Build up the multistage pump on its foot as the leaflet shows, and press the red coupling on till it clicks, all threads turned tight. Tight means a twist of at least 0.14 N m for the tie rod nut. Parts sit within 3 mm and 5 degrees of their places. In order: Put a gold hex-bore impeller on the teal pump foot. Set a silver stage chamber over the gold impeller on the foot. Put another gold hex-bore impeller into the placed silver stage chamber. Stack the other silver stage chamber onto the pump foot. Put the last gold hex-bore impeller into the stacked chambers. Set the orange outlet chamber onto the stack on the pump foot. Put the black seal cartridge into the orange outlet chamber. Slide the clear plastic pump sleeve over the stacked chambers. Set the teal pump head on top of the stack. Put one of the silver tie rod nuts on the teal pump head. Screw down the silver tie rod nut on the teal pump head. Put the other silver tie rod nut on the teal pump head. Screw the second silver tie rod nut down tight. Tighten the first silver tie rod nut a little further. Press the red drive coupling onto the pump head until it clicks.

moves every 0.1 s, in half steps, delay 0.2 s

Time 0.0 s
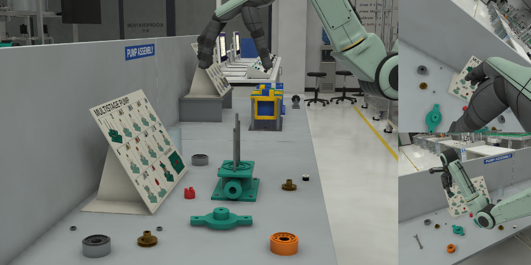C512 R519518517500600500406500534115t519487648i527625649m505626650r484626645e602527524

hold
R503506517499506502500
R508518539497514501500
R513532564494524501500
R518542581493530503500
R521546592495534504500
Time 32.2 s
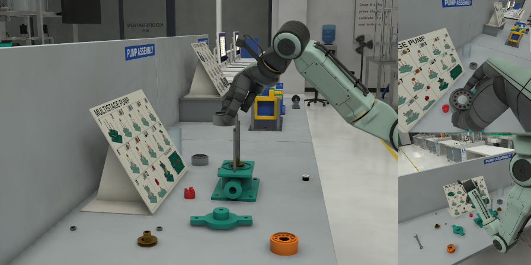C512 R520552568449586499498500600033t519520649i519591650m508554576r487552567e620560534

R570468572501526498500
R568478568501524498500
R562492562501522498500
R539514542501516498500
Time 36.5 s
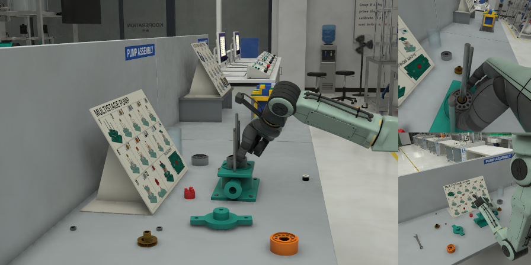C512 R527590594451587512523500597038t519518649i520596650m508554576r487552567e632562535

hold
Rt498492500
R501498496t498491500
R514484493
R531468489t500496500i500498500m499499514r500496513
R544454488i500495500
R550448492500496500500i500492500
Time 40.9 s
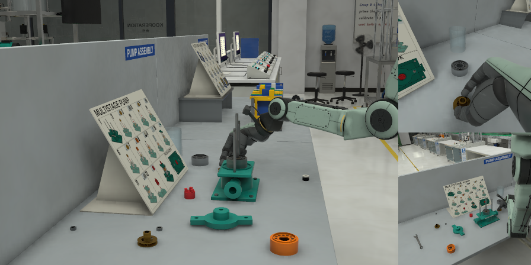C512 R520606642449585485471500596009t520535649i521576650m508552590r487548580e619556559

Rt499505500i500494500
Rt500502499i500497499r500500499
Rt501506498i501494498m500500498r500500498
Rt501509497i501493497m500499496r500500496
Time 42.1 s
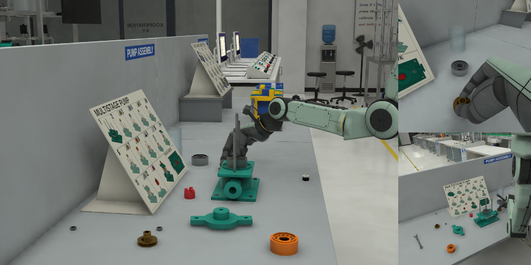C512 R520606642449585484471500596002t519539649i522569650m508552582r487549573e619556559

R501432498501504498500t501508498m500501497r500501497
R501416498500506500500
R501402496500508500500
R504396486500510500500i501492497m500501498r500501499
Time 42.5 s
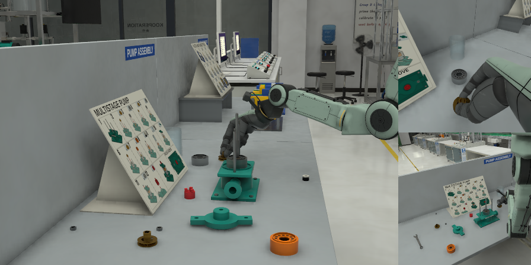C512 R521594642449585486473500596002t519540649i522569650m508552578r487550569e619556559

R508396474500514500500
R512402456498516499500
R517410442498520499500
R521422428500522500500
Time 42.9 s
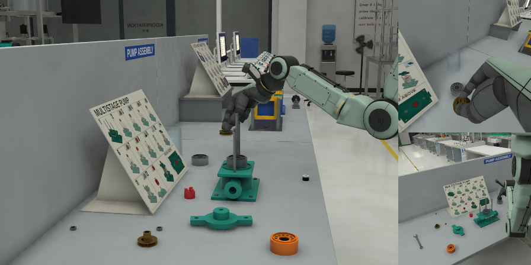C512 R522572639448585490481500598003t519539649i522569650m508554576r487551568e617556558

R525434418500522500500
R529446409498524499500
R530454403498524499500
R530462400498524499500
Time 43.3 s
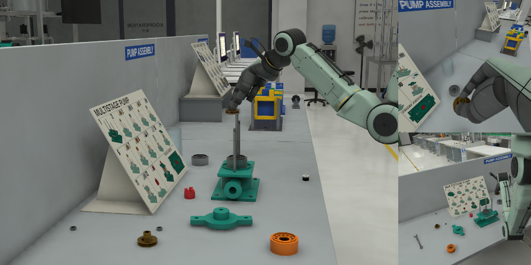C512 R526554625446584500498499600003t519539649i522569650m508554575r487551568e617558551

R528468399498526499500
R528478402497526498500
R526492409497522498500
R518514440499514497500
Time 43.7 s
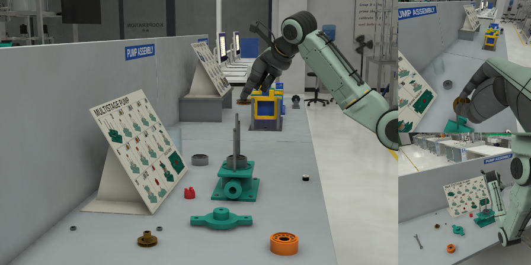C512 R534544601447584512521499598003t519539649i522569650m508554575r487551568e618560540

R509530472499506497500
R503524492
R499510497
hold
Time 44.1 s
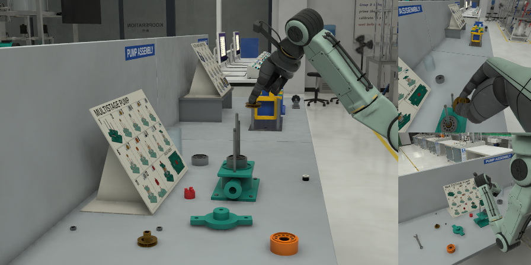C512 R538547590449585517530499595003t519539649i522569650m508554575r487551568e622561537

hold
hold
hold
R480500509
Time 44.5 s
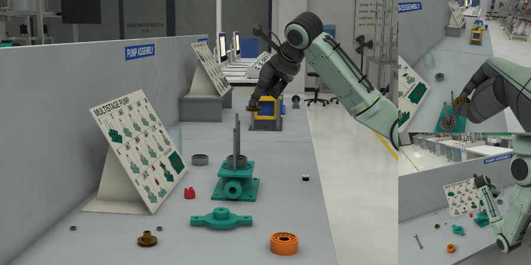C512 R537548590450585516530500596003t519539649i522569650m508554575r487551568e622561537

R460502514
R455504514
R462504511499500502500
R474506507
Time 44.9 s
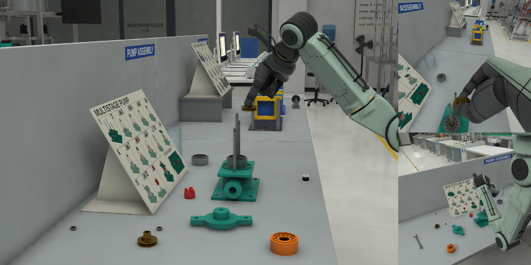C512 R532549592450585516529500596003t519539649i522569650m508554575r487551568e617559538

R486506503
R494510501
R497514501
R500510500
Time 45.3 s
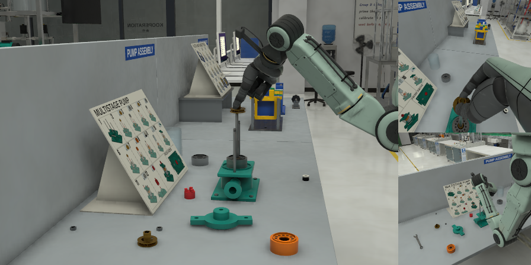C512 R527550593449585515529501596003t519539649i522569650m508554575r487551568e615559539

hold
hold
R502520501
R502544501
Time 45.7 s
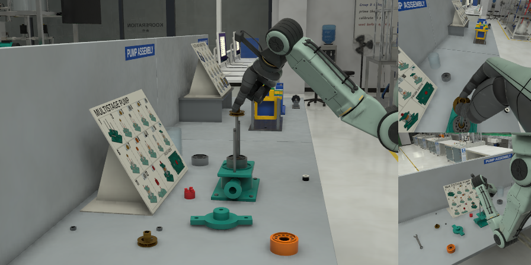C512 R526552593449585515529501596003t519539649i522569650m508554575r487551568e616559538

R500554500
R500556500
R502548501
R502538501
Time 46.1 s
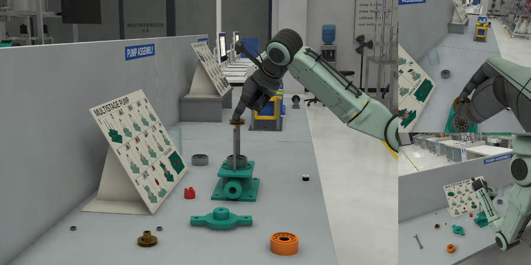C512 R527560593449585515529501596003t519539649i522569650m508554575r487551568e620560537

R500526500
R500520500
R502516501
R502514501
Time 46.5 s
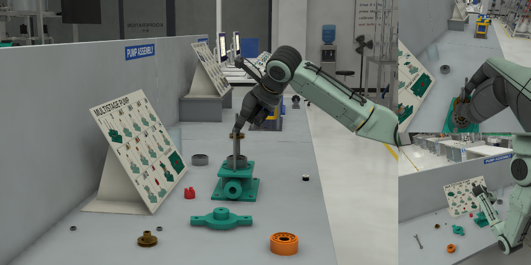C512 R527569593449585515529501596003t519539649i522569650m508554575r487551568e625561536

R500508500
hold
hold
R500516500
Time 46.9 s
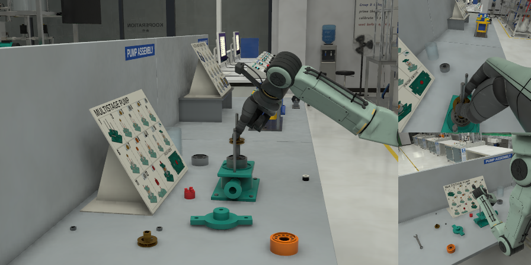C512 R527572593449585515529501596003t520539649i522569650m508554575r487551568e626561536

R500534500
R500540500
R503536499
R501528498
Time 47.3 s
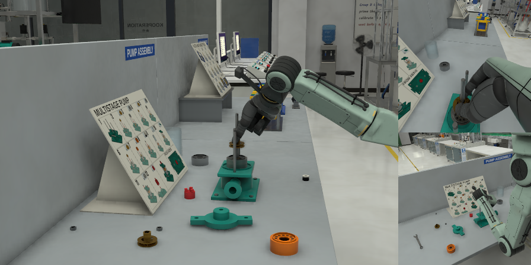C512 R526577594449585515529501596003t520539649i522569650m508554575r487551568e628562535

R500520500
hold
hold
hold
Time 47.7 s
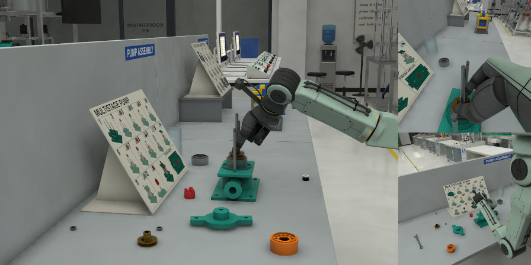C512 R526582594449585515529501596003t520539649i522569650m508554575r487551568e630562535

R500500500t500504499i501496499
Rt501500500i500500501
Rt500499500i500501500
hold
Rt500499500i500501499
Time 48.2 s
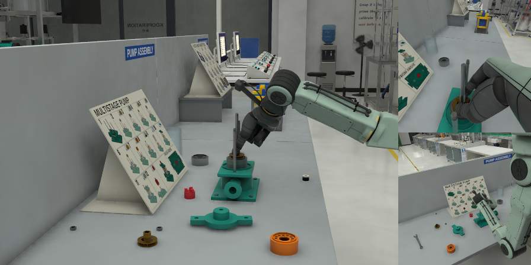C512 R527582593449585515529501596004t520539649i522571651m508554575r487551568e630562535

Rt500499500
Rt500495500i499506500m500500501r500500501
Rt500495500i499507500m500500502r500498505
Rt500497500m500499508r500499506
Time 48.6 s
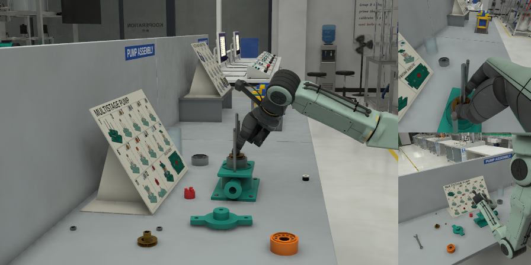C512 R527582594449585515529501596007t520537649i522571650m508554575r487551568e630562535

Rm500497508r500499506
Rm500499508r500499506
Rm500501505r500499505
Rm500502504r500499504
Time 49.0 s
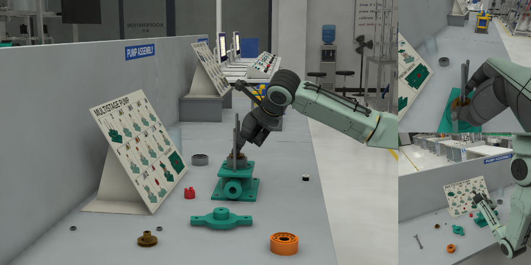C512 R527582594449585515529501596013t520533649i521578650m508552582r487550574e630562535

Rm500500503
hold
R511490498m499499502
R527472491
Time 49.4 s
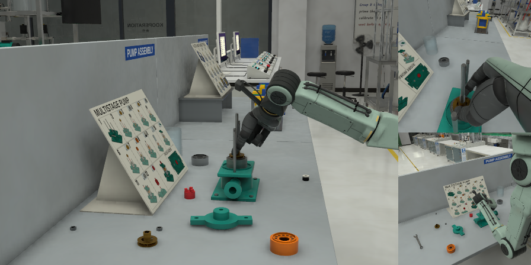C512 R527582593449585515529501596013t520533649i521578650m508553588r487549579e630562535

R543456485t500497500i499504500
R554444483500498500500t500493500i499508500
R559434491501494498500t500490500i499510500
R557426504501492498500t500489500i499511500
